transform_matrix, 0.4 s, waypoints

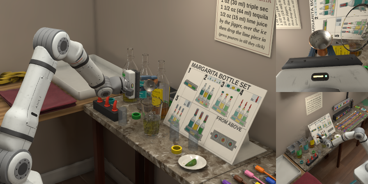R 685 338 207, 100 5 -7, -7 -10 -99, 30. Base. Camera 23 -1228 865, 33 86 -38, 93 -36 0
matrix: 0.054 -0.066 0.996 0.685 -0.994 -0.098 0.047 0.338 0.094 -0.993 -0.071 0.207; gripper: 0.030
base: 0.000 0.000 0.000

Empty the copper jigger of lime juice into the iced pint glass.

matrix: 0.127 -0.296 0.947 0.686 -0.886 -0.463 -0.026 0.339 0.446 -0.836 -0.321 0.197; gripper: 0.029
